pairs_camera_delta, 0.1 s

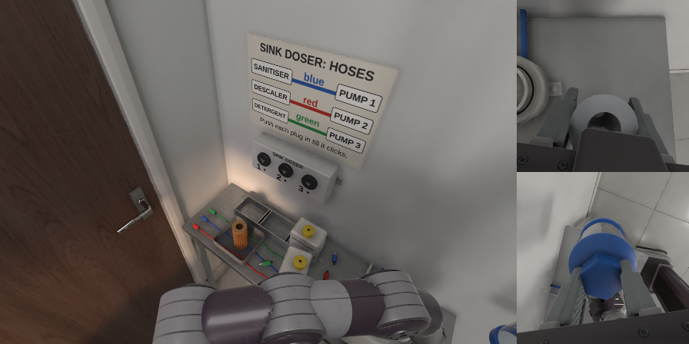R 617 322 511, 1 70 71, -14 70 -70, 41. L 458 446 757, 38 40 83, 64 53 -55, 58. Base. Camera 936, 0 -71 -70

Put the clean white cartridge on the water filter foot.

R: position x=+0 y=+0 z=-1 grip=-40 | L: position x=+0 y=-10 z=-9 grip=-10 | base forward=+0 left=+0 turn_left=+0.0
